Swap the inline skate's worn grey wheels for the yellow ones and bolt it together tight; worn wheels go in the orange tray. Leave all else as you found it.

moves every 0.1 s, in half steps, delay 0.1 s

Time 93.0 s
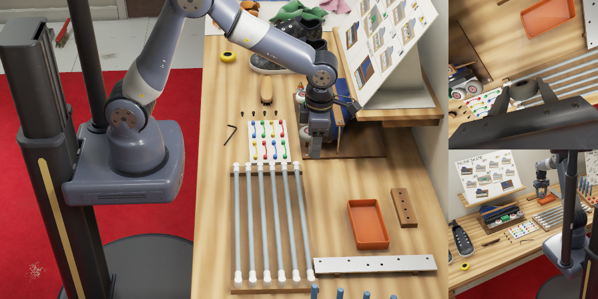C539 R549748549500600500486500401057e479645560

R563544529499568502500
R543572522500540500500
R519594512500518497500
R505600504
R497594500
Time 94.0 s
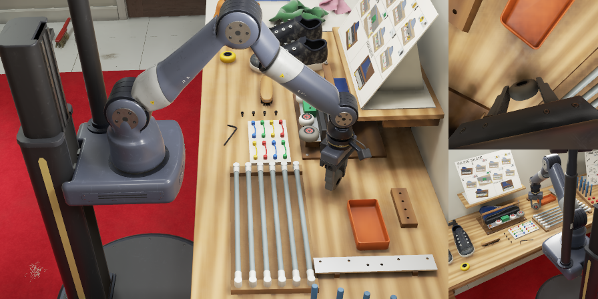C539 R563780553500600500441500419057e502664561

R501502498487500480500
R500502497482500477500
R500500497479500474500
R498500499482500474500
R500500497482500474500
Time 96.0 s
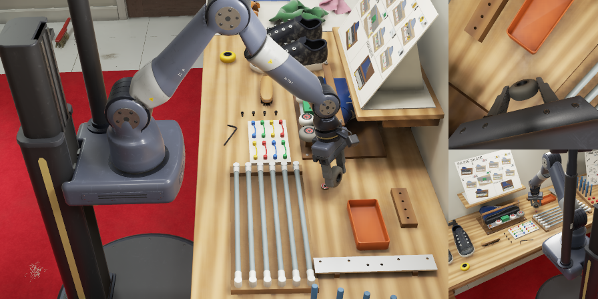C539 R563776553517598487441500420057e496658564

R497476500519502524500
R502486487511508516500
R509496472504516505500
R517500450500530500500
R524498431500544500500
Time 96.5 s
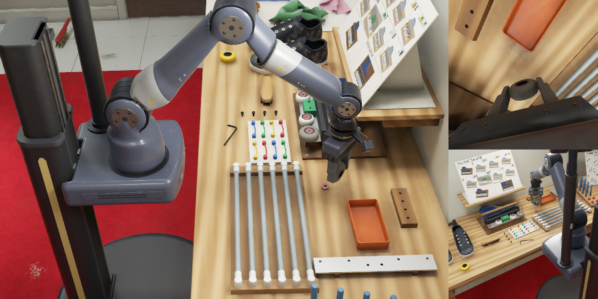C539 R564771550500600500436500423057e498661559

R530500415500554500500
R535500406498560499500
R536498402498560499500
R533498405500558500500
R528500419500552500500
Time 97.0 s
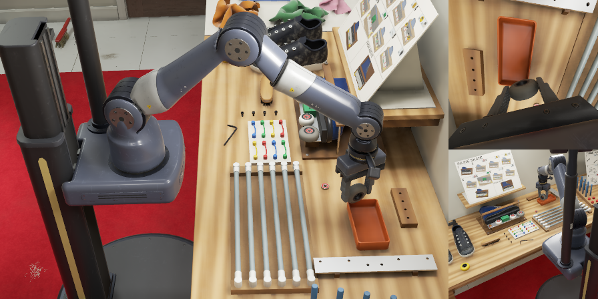C539 R573770527500600500407500464057e503669548

R522500437498540499500
R515498459498526499500
R508500476498516499500
R503500490
hold
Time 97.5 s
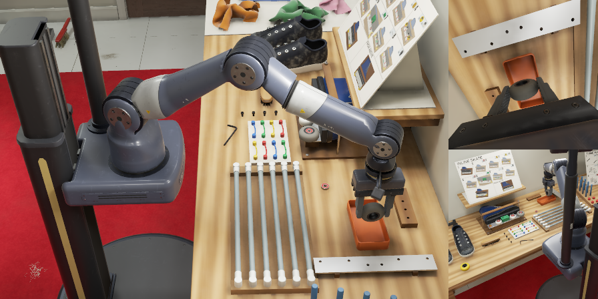C539 R579770512500600500400500498057e506678540

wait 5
R499500502
hold
R499500502
hold
R499502502
R499502502503500500500
R498508503517500500500
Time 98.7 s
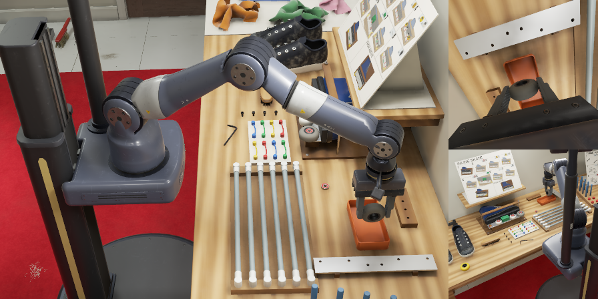C539 R579770512500600500400500498057e506678540

R496514502529502501500
R497516500534502501500
R498514503536500499500
R496516502530500500500
R497520500523500499500
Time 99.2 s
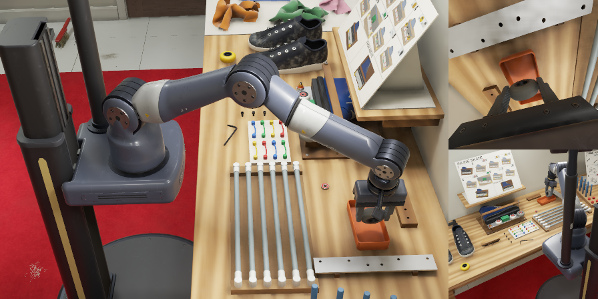C539 R578773512500597524400500499057e508686532

R499522502513500500500
R497522500503500500516
R497514500
hold
hold
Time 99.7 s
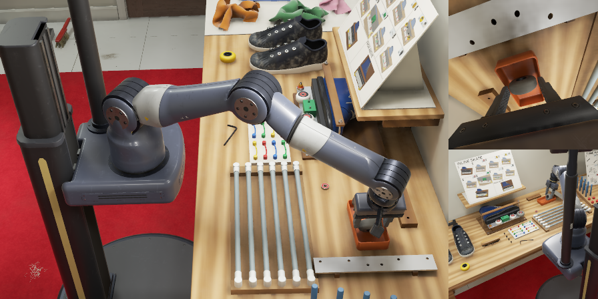C539 R578778512500594534400500499066e509693529

R499502502
hold
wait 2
R498498499
R500490497488500499500
R499482494476500499500
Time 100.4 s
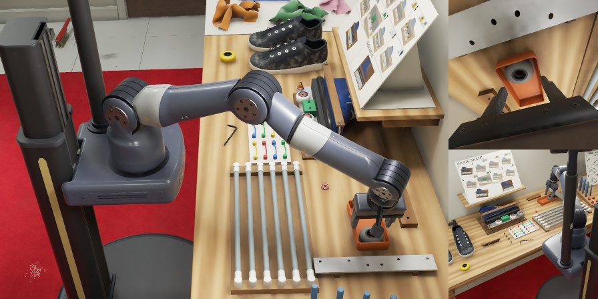C539 R578778512500594534400500499073e509693529

R499478494470500500500
R498478493468500499500
R498476493468500499500
R498476493470500500500
R498472496482500501500
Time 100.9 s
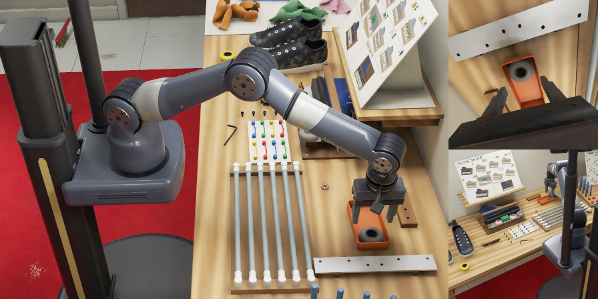C539 R578772510500600508400500499073e507681536

R497460500
R494442511
R487428528
R477434555500494500500
R467452578500488500500
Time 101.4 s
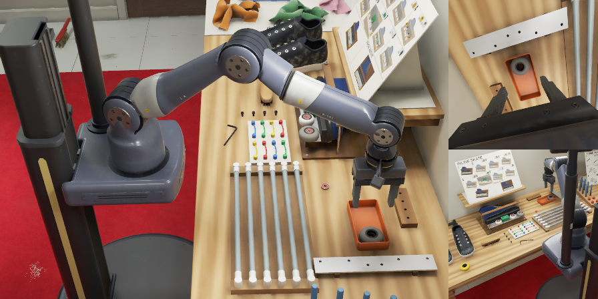C539 R577759513500600500400500499073e503672541

R462474594500486500500
R460492597500488500500
R460500600500488500500
R460500597500488500500
R460500597502488501500
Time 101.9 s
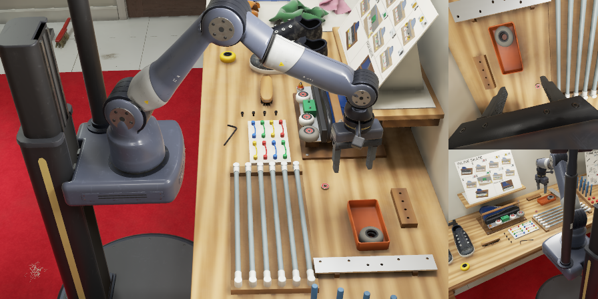C539 R567752538500600499401500487073e493657555

R459500599502488501500
R459502599502486501500
R459500599500486500500
R459500599500488500500
R459500599502488501500
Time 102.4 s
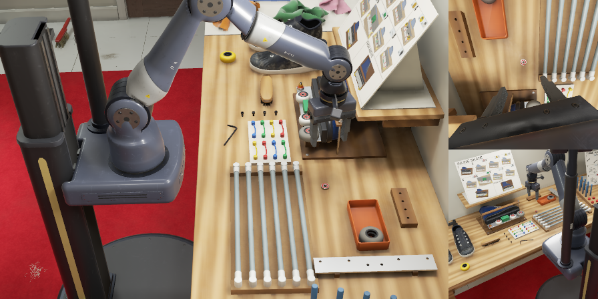C539 R557752565500600499403500475073e486649567

R460502600502488501500
R462502599500488500500
R460500597500488500500
R459500599503488500500
R459502599503486500500
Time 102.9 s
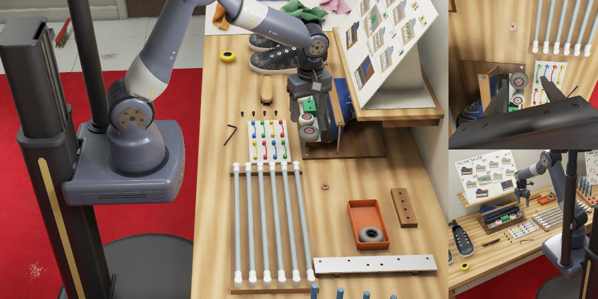C539 R546752593500600499407500464073e479645579

R460502597502486501500
R460500597500488500500
R460500597500488500500
R460500597502488501500
R460502597502488501500
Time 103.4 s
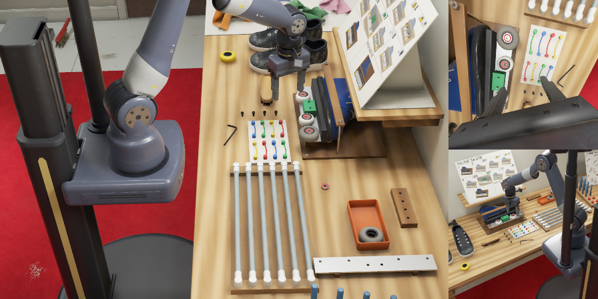C539 R535752620500600499412500453073e474645590

R460502597502488501500
R459502599500486500500
R460502597501486498500
R461502596503488500500
R460500597502488501500
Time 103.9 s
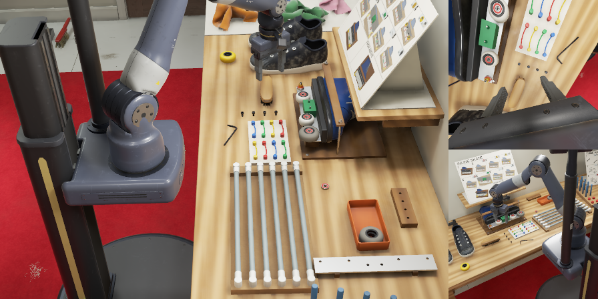C539 R525752648500600499418500442073e471648602

R461500596502488501500
R460502597502488501500
R460502597500488500500
R460502597501488498500
R461502596503486500500
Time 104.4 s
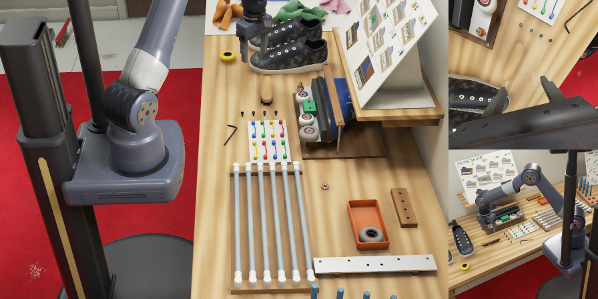C539 R514752675500600499425499433073e468655616

R460500597502486501500
R460500597500488500500
R460502597500488500500
R461506596502488501500
R462516594503486500500
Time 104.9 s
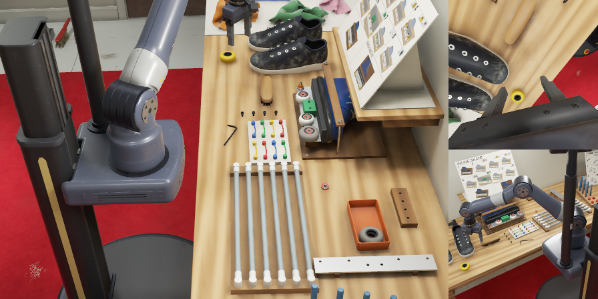C539 R503752703500600499434499425073e465667632

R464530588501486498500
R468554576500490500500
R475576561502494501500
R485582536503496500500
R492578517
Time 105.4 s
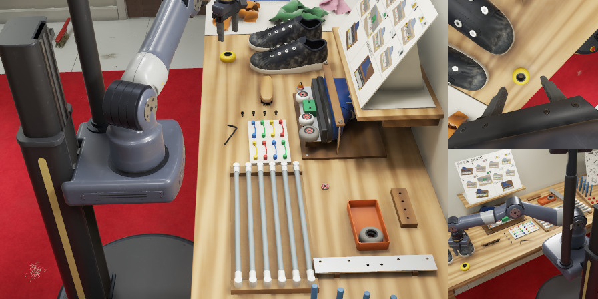C539 R494763725500600499442499418073e463692648

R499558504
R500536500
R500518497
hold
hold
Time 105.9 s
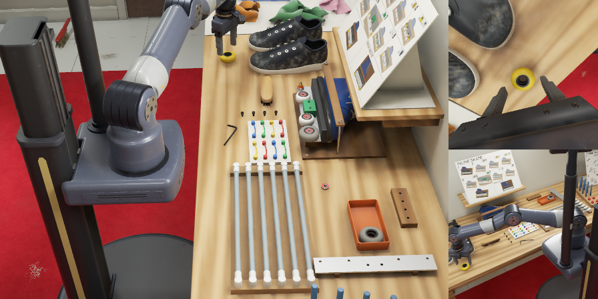C539 R493777728500600500443500418073e463700651

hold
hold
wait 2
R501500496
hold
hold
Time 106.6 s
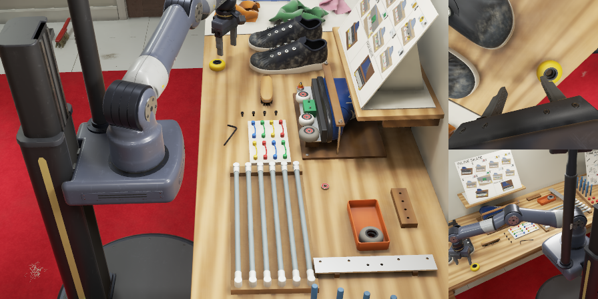C539 R493777728500600500443500418073e463700651

hold
R489500484
R479500467
R469498452
R462500444
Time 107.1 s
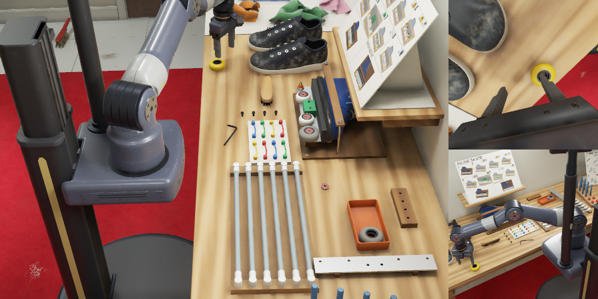C539 R491777723500600500443500418073e462693649

R466500452
R478500466
R490500483
hold
R500500497
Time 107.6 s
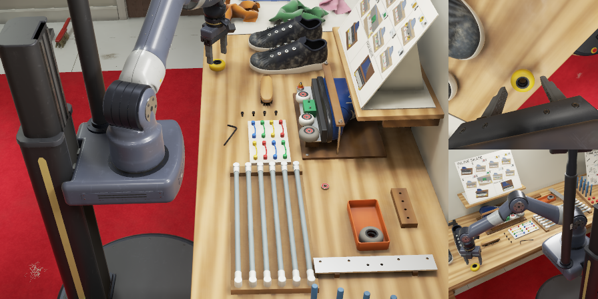C539 R484777714500600500443500418073e458679644

hold
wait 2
R500514500
R500528503
R500532500
R500530497
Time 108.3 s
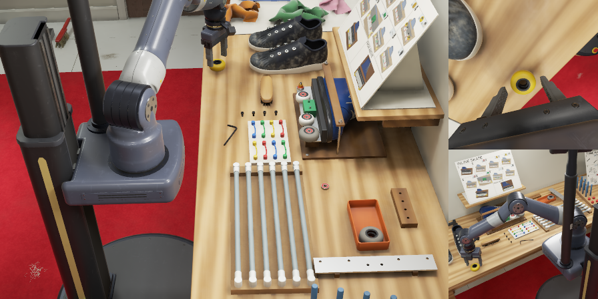C539 R485780715500600500443500418073e459681645

R500528497
R500524500
R500514500
R500506497
hold
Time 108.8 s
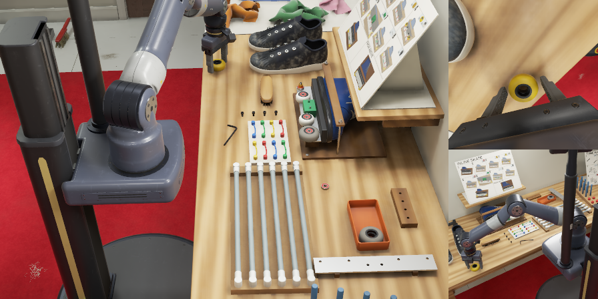C539 R485786715500600500443500418073e459685646

R500500497500500500473
hold
R500500500
hold
hold
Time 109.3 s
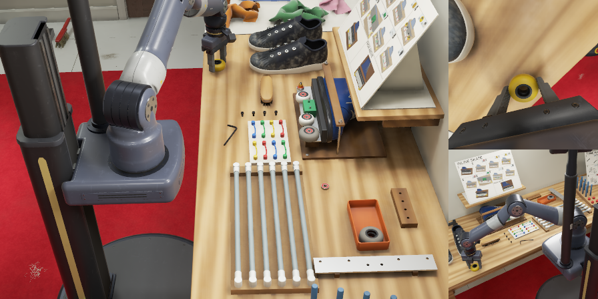C539 R485786715500600500443500418057e459685646

hold
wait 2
R498486499
R500468497
R502444497
R508428493
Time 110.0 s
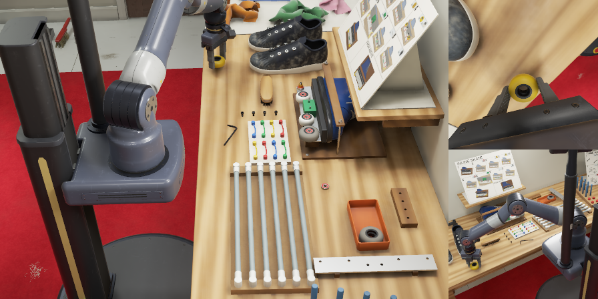C539 R485781714500600500443500418057e459683645

R518414483
R529412471
R545422459
R559440447
R569460441
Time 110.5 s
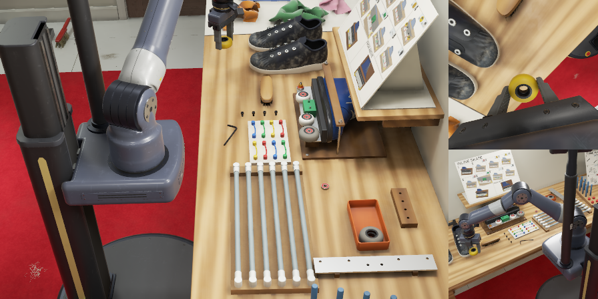C539 R493759707500600500443500418057e460670637

R573476435
R574490433
R577498433
R578502431
R578500431
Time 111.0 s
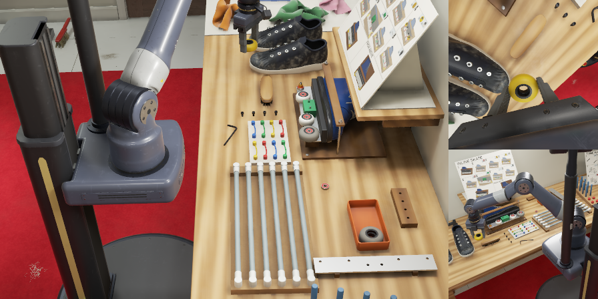C539 R514754690500600500443500418057e469663626

R577500433500500500500
R578500431
R576500432
R576502432
R577506433
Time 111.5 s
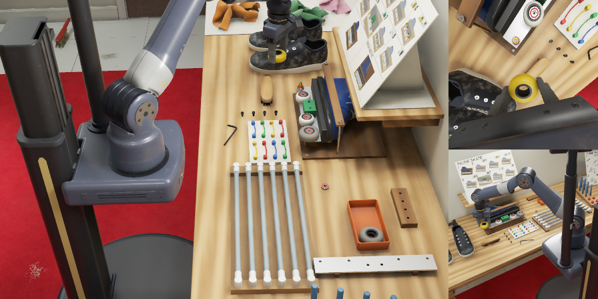C539 R535754671500600500443500418057e479662617

R575512436
R555534449
R535552466
R516550482
R505536494
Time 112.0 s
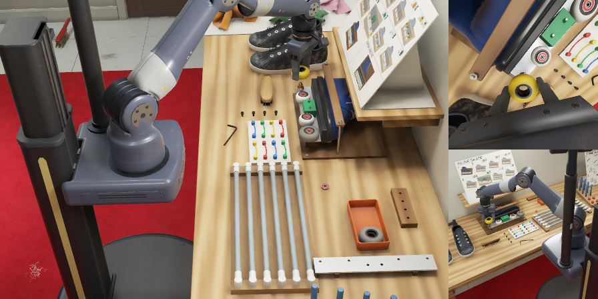C539 R551763658500600500443500418057e489668612

R498518499
hold
hold
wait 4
R497504498
R497510498
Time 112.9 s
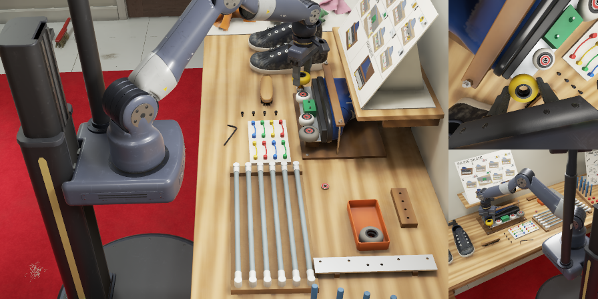C539 R551766658500600500443500418057e491670613

R498512499
R498510499
R498510499
R498510499
R500510497
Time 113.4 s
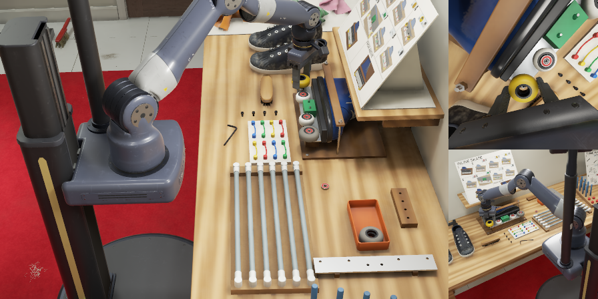C539 R551769658500600500443500418057e491671613

R500512497
R498512499
R498510499
R498510499
R498510499
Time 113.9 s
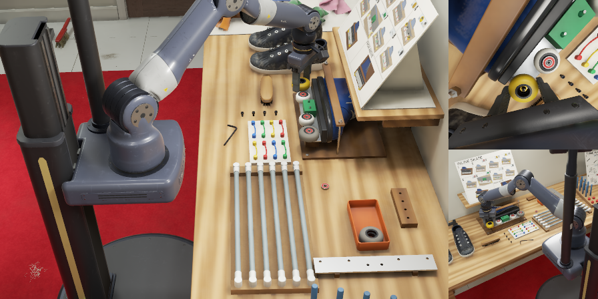C539 R551772658500600500443500418057e492672614

hold
hold
R497502498500500500511
hold
hold
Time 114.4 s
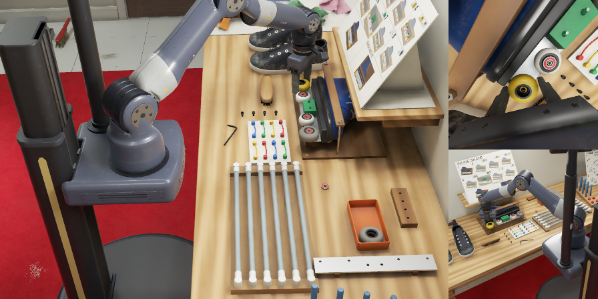C539 R551773658500600500443500418066e492673614

hold
R500498497
R500486497
R498468499
R498444496
R498424489
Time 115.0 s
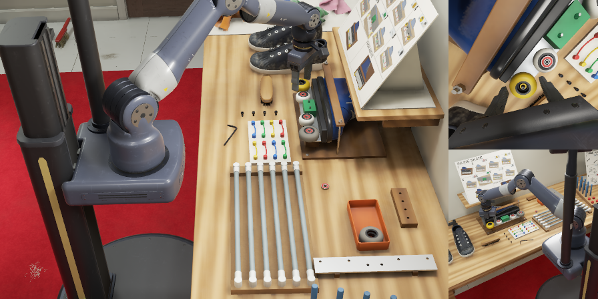C539 R551768658500600500443500418068e492671614

R501412476
R503412460500500500466
R503422440500496500500
R503436422500492500500
R504456408500490500500
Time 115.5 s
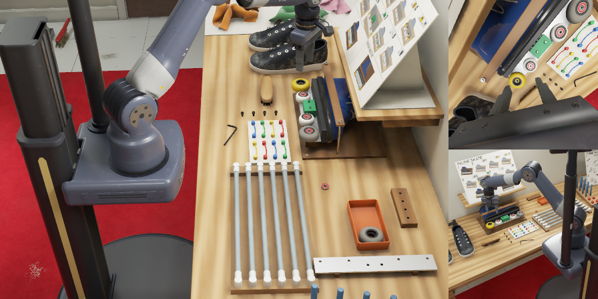C539 R552746647500600500445500417048e486659605

R505472399500490500500
R505488396500490500500
R505498396499492502500
R505500396499492502500
R505500396500492500500
